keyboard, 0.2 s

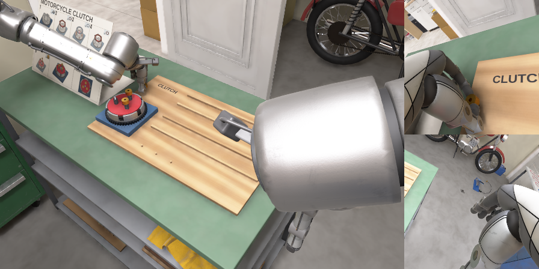R 144 355 220, 0 100 0, 76 0 65, 104, tips 9 -10 133, 25 112 135, 7 113 135, -11 113 131. L -207 639 870, 0 100 0, 1 0 -100, 4, tips 18 -37 122, 18 -68 123, 7 -47 70, -11 -45 62. Camera 659, -1 71 71, 100 2 0

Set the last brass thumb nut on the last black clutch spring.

L> a2 r20 s6 x4 thumb 0 1 0 middle 0 -1 -2
